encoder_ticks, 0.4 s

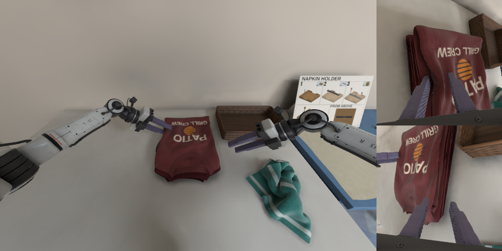R joints 56 65 -63 99 -67 58 -157, 488 -197 908, 17 70 -69, 0 -70 -71, 44. L joints 64 36 -67 66 -75 57 -160, 629 116 875, 25 -68 -69, 0 -71 71, 40. Torso joints 357. Base. Head 0 42. Camera 154 0 1333, 74 0 -67, 0 -100 0
2680,2785,1334,3171,1284,2707,260,44,2774,2456,1287,2797,1200,2692,225,40,357,0,0,2048,2049,2526

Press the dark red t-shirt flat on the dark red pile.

2680,2785,1334,3170,1284,2708,260,44,2772,2455,1287,2796,1200,2691,223,34,357,0,0,2048,2049,2527
